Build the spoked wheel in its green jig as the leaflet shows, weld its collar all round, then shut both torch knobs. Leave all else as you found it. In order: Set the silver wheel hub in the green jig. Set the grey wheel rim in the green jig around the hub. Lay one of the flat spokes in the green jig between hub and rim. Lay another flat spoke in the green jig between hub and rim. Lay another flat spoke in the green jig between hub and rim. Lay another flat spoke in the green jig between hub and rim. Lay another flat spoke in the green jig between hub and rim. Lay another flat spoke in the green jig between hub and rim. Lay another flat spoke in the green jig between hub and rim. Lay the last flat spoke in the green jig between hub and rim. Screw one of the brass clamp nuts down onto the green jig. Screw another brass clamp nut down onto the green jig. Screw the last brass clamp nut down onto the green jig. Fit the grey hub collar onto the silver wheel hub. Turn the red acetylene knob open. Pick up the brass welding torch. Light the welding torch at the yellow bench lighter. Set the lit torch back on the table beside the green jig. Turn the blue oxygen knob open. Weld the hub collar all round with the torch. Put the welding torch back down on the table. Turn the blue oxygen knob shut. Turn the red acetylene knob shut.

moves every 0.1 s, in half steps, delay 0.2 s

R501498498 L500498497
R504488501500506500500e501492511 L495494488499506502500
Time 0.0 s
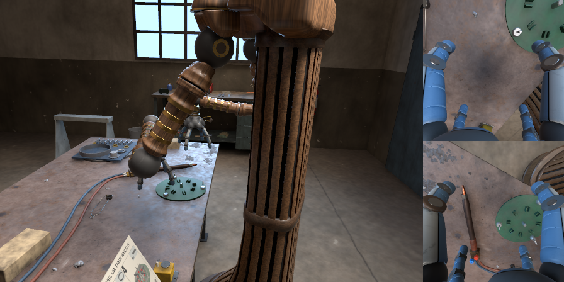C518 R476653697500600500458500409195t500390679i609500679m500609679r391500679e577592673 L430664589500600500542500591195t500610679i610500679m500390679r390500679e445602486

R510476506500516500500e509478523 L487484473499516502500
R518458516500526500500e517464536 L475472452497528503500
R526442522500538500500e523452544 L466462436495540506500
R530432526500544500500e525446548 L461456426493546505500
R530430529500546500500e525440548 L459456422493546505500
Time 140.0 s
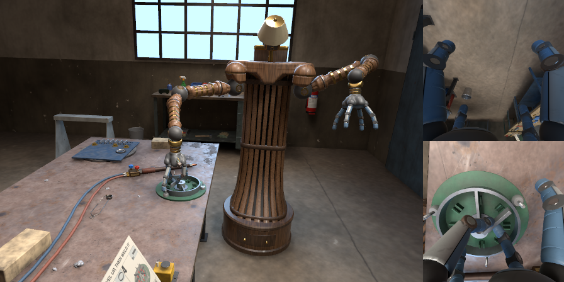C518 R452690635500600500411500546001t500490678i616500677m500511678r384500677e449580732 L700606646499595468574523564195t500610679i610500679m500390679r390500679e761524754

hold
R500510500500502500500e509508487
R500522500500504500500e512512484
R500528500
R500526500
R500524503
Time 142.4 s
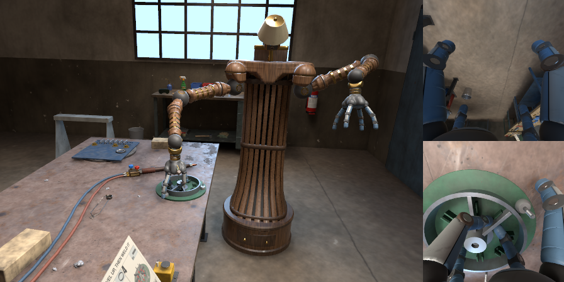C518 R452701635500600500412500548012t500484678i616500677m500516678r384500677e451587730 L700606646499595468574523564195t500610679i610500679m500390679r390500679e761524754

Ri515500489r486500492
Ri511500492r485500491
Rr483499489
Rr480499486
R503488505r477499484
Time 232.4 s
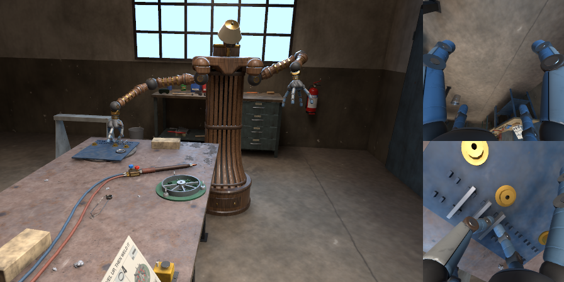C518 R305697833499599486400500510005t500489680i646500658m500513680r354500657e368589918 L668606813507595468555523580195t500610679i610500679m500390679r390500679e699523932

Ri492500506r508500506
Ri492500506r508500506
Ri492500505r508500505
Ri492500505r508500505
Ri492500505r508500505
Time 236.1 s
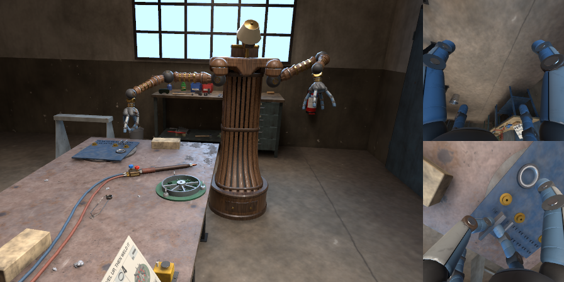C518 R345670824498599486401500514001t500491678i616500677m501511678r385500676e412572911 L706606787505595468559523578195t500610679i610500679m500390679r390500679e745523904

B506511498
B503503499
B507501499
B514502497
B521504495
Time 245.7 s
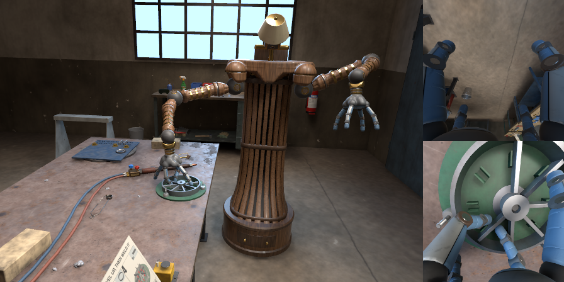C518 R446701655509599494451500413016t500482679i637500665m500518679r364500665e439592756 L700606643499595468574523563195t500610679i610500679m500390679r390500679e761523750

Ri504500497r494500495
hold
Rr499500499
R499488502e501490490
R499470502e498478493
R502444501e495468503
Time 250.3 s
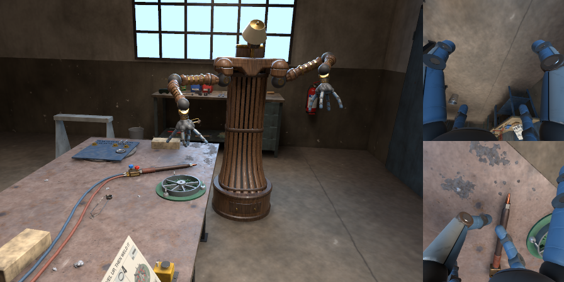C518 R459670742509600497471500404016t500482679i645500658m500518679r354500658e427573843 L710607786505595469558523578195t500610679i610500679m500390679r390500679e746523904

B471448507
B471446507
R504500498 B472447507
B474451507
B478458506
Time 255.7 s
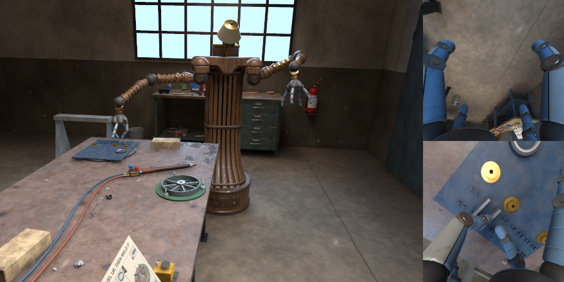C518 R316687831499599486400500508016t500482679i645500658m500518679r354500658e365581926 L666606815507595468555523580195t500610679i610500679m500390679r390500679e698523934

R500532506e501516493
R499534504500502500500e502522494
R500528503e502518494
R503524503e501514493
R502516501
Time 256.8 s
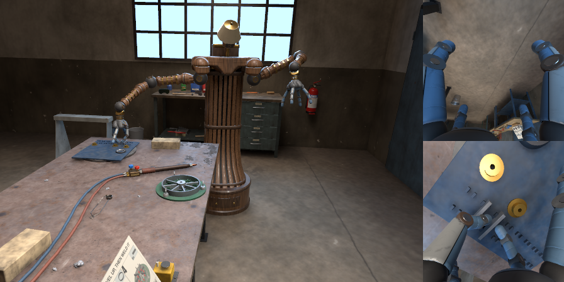C518 R315697832499599486400500510016t500482679i645500658m500518679r354500658e366586923 L666606815507595468555523580195t500610679i610500679m500390679r390500679e698523934

Rt500506500m500494500
Rt500506500m500494500
Rt500502499m500498499
Rt500511492i497500502m500484489r503500503
Rt500520485i493500506m500470477r508500506
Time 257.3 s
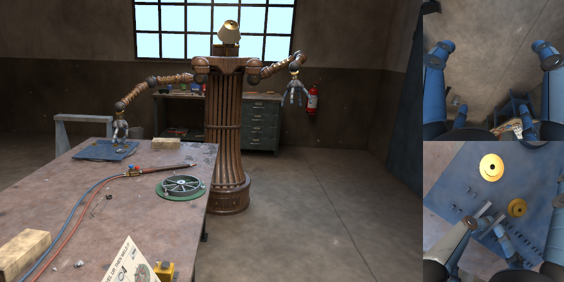C518 R315697832499599486400500510005t500489680i645500658m500513680r354500658e366586923 L666606815507595468555523580195t500610679i610500679m500390679r390500679e698523934

Rt500526481i492500506m500462470
Ri492500506m500464471r508500506
Ri492500506r508500506
Ri492500505r508500505
Ri492500505r508500505
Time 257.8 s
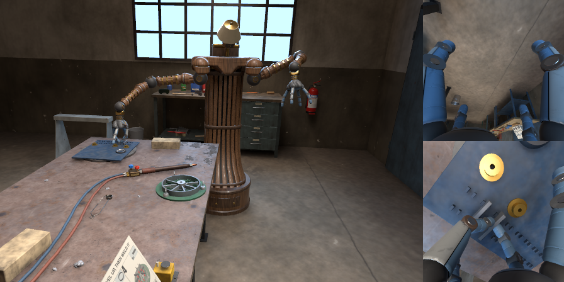C518 R315697832499599486400500510001t500491678i637500664m500511678r362500664e366586923 L666606815507595468555523580195t500610679i610500679m500390679r390500679e698523934

R500494503i492500505r508500505
R500480503i492500505r508500505
R502462501i491500505r509500505
R502438501i491500504r509500504
R503420503e496454510
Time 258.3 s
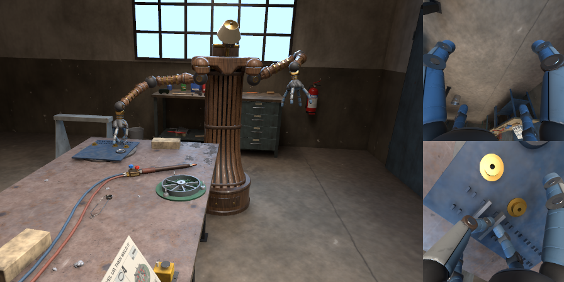C518 R315695832499599486400500510001t500490678i626500672m500511678r374500672e366585924 L666606815507595468555523580195t500610679i610500679m500390679r390500679e698523934

R502410504i496500502r504500502e498444511
R502414501e501450508
R502434501e500466506
R502458501e502478504
R500478500
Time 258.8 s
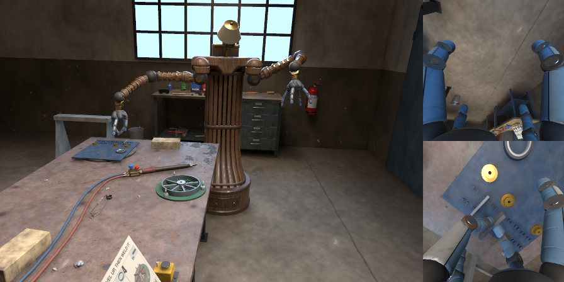C518 R315675832498599486400499510001t500491678i617500677m500511678r383500676e365573928 L666606815507595468555523580195t500610679i610500679m500390679r390500679e697523934

hold
hold
hold
hold
hold
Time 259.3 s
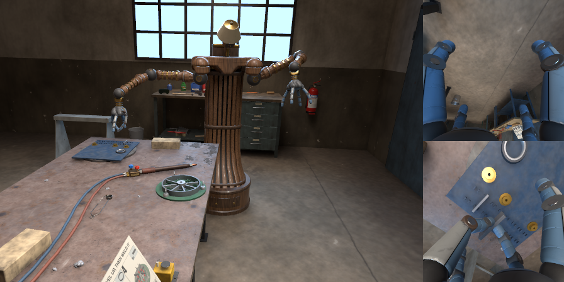C518 R315670832499599486400500510001t500491678i616500677m500511678r384500677e366570928 L666606815507595468555523580195t500610679i610500679m500390679r390500679e698523934

B501503499
B506510498
B512521497
B519533496
B524542494
B527548493
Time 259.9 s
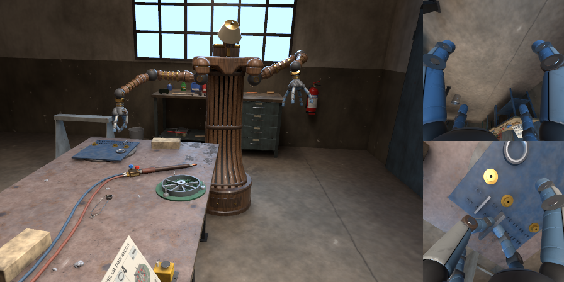C518 R320671831499599486401500510001t500491678i616500677m500511678r384500677e374569926 L671605811507594468556523580195t500610679i610500679m500390679r390500679e707523928

B529552492
B531553492
B530552492
B527548493
B523541494
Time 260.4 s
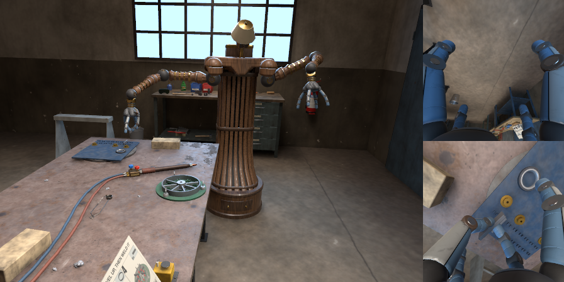C518 R344670823498599486401500513001t500491678i616500677m500511678r384500677e397570918 L695606795506595468557523579195t500610679i610500679m500390679r390500679e730523913

B519533495
B513523496
B506512498
R495502503498500499500 B503503500
B506501499
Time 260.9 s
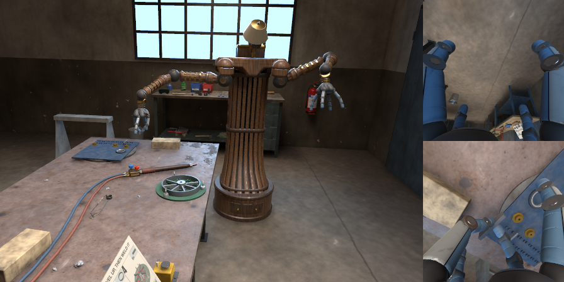C518 R364669817497599487401499515001t500491678i616500677m500511678r384500677e419570912 L714607781505595468559523577195t500610679i610500679m500390679r390500679e751523899

B513502496
B520504494
B526505494
B532507492
B537508490
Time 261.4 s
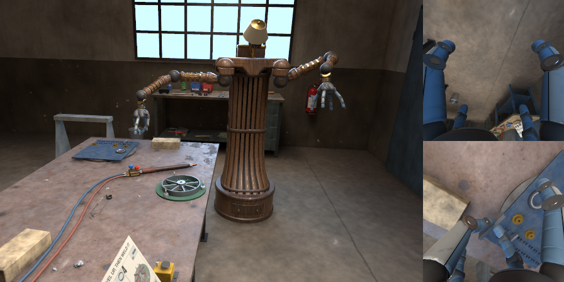C518 R363670815498599486401500516001t500491678i616500677m500511678r384500677e420570908 L712605776505594468560523576195t500610679i610500679m500390679r390500679e752523891

B542509489
B546509488
B550509487
B553510486
B555511485
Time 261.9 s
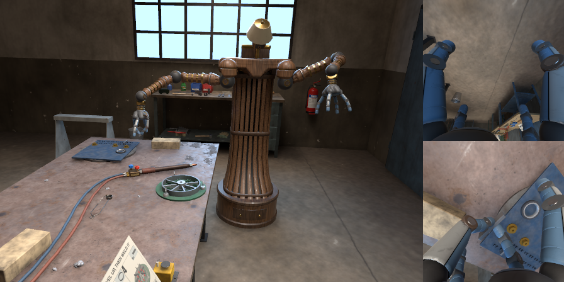C518 R365670802497599486402500520001t500491678i616500677m500511678r384500677e425570893 L713606749504595468563523574195t500610679i610500679m500390679r390500679e756523864

R503496503 B557512485
B559512485
B560511484
B559511484
B558511485
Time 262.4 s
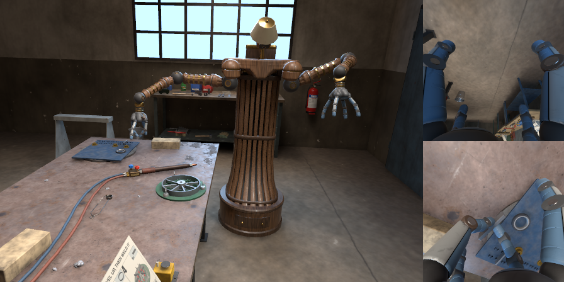C518 R366670782496599486403500526001t500491678i616500677m500511678r384500677e432570867 L709606707502595468567523570195t500610679i610500679m500390679r390500679e760523815

B556511486
B553511486
B550510486
B547509487
B542508489
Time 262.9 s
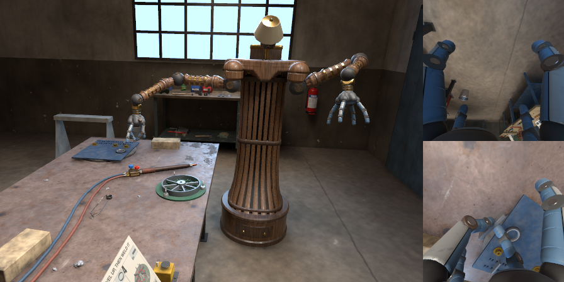C518 R365670766496599487405500531001t500491678i616500677m500511678r384500677e435570849 L704606673500595468571523567195t500610679i610500679m500390679r390500679e760523783

B537508491
B532507492
B527505493
B521504494
B514503496
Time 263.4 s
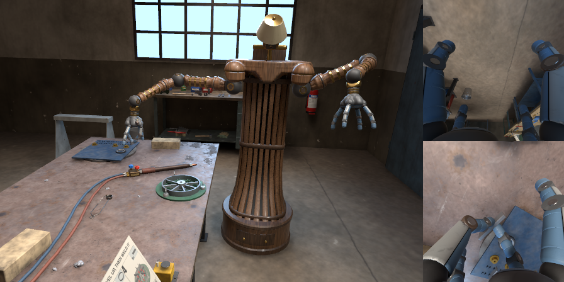C518 R364670753495599487406500535001t500491678i616500677m500511678r384500677e437570834 L699606646499595468574523564195t500610679i610500679m500390679r390500679e760523754

B508502498
hold
hold
hold
hold
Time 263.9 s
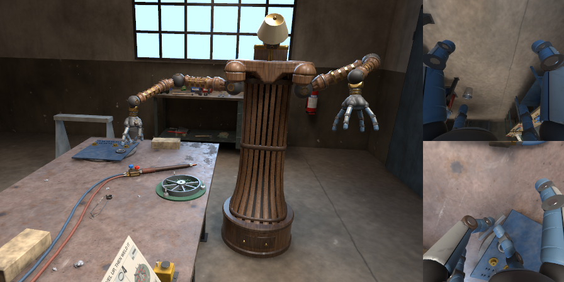C518 R363670749495599487407500536001t500491678i616500677m500511678r384500677e438570829 L697606638498595468574523563195t500610679i610500679m500390679r390500679e759523745

Rt500524483m499463471
hold
hold
hold
R518498489500496500500
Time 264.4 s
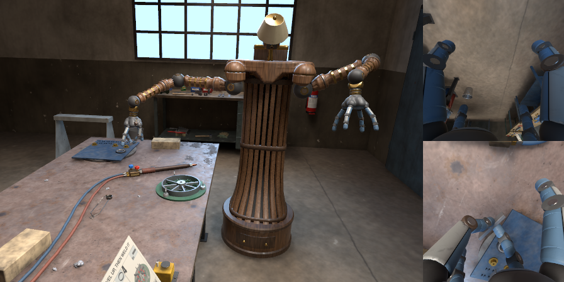C518 R363670749495599487407500536001t500490678i616500677m500511678r384500677e438570829 L697606638498595468575523563195t500610679i610500679m500390679r390500679e759523744

R536500470500492500500
R559504448500488500500
R579504431500486500500e493492481
R591506420500482500500e491490474
R593506417500480500500e489494467
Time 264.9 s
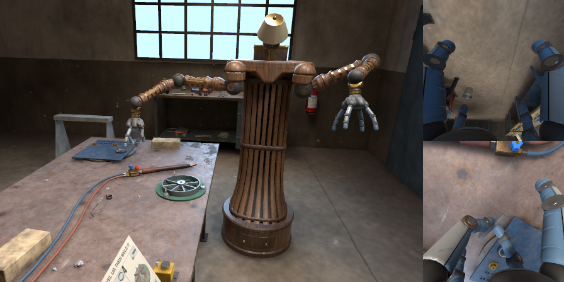C518 R373671740496599487404500529001t500490678i616500677m500511678r384500677e437569827 L697606638498595468574523563195t500610679i610500679m500390679r390500679e759523745

R593506417500480500500e489494461
R595506418498482499500e487498454
R595506418498482499500e486502449
R595508415498480499500e486506443
R595508415498480499500e487508439
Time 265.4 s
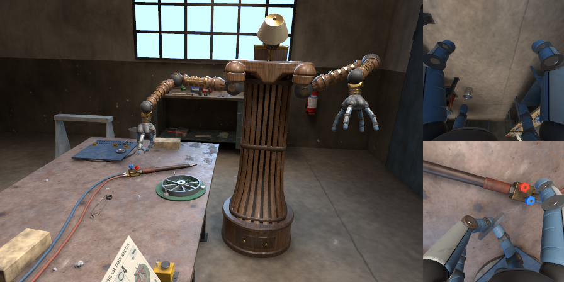C518 R395673719498599486401500514001t500490678i616500677m500511678r384500677e435568819 L697606638498595468574523563195t500610679i610500679m500390679r390500679e759523745

R593506417500480500500e488508431
R595508418500480500500e490510426
R593506417498480499500e493510420 Le500500497
R593506417498482499500e495512414
R593504417500482500500e498514411
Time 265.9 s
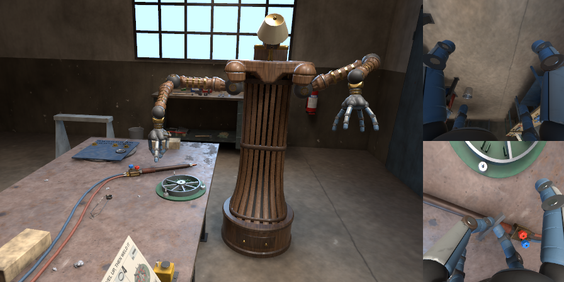C518 R421676694500599486400500495001t500490678i616500677m500511678r384500677e431569801 L697606638498595468574523563195t500610679i610500679m500390679r390500679e759524745

R595510418500480500500e502520409
R590508417498480499500e506516407
R581518428498484499500e511520411
R567520441498488499500
R537530469499492502500
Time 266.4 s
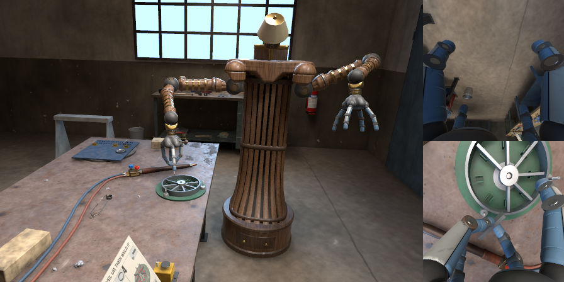C518 R446679670503599487403500476001t500490678i616500677m500511678r384500677e431573776 L697606638498595468575523563195t500610679i610500679m500390679r390500679e759523745

R512538492
R500532503498500499500
R499520504
R500508503
R500502503
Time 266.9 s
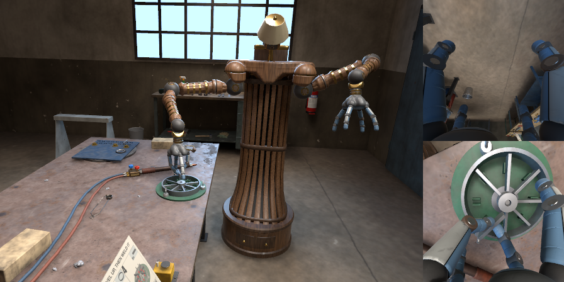C518 R455689662504599487404500471001t500490678i616500677m500511678r384500677e432580766 L697606638498595468574523563195t500610679i610500679m500390679r390500679e759523745

hold
hold
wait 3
R499498502
hold
hold
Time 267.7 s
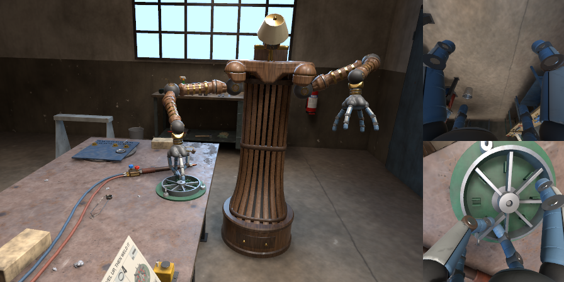C518 R455690662504599487404500471001t500490678i616500677m500511678r384500677e432581766 L697606638498595468574523563195t500610679i610500679m500390679r390500679e759523745

hold
R500510503
R500522506e502512494
R499528504e504514490
R499526502
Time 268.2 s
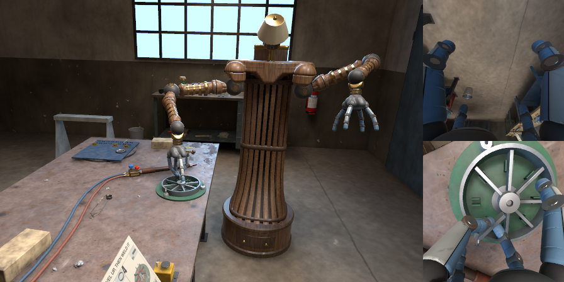C518 R455692662505599487404501471001t500490678i616500677m500511678r384500677e432581766 L697606638498595468574523563195t500610679i610500679m500390679r390500679e759523745

R502526501
R503524503
R500520503
R500522503
R500524503t500525482m500465472
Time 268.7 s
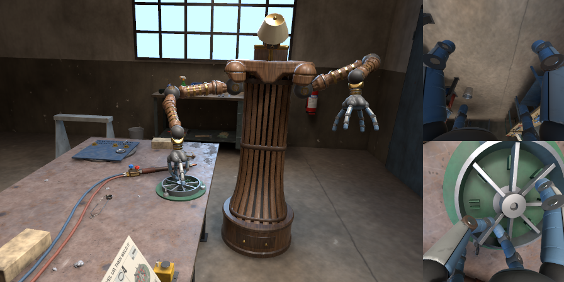C518 R455698662504599487404500471001t500491678i616500677m500511678r384500677e433585765 L697606638498595468574523563195t500610679i610500679m500390679r390500679e759523745

R500522503500500500500
hold
hold
R500506503
R500492503e500492497
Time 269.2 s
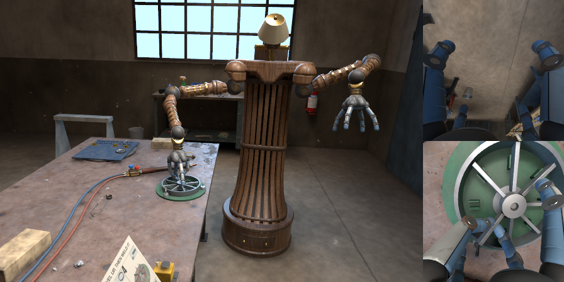C518 R455698662504599486404500471001t500491678i616500677m500511677r384500677e433586765 L698606638498595468574523563195t500610679i610500679m500390679r390500679e759523745

R500480503e498482499
R500466503
R502462504
R502466504
hold
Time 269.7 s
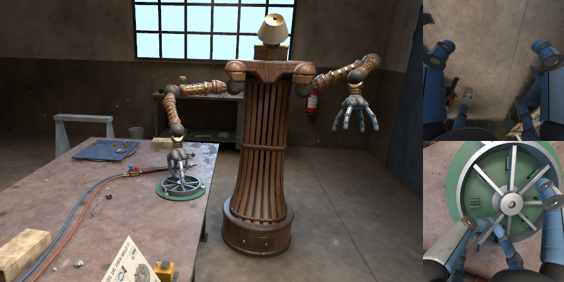C518 R454693662504599487404500471001t500490678i616500677m500511677r384500677e432582766 L697606638498595468574523563195t500610679i610500679m500390679r390500679e759523745

R500494500
hold
hold
R502482501
R504468495
